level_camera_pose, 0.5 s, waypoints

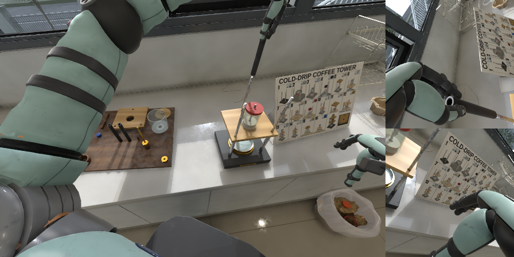R 341 331 159, 0 100 0, 38 0 93, 81, tips 13 -10 103, 18 89 104, 3 90 105. L 188 152 445, -5 100 6, -67 1 -74, 8, tips 13 -26 105, 20 -46 105, 6 -48 105. Base. Head 22 45. Camera 1384, -3 77 64, 100 4 0
R585583290500600500538500593081t500500500i500500500m500500500 L547538361495600506433501426008t500500500i500500500m500500500 B500500500 E500500

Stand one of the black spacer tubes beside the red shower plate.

L547563361494600506433500426000t500491498i499502499m499506498
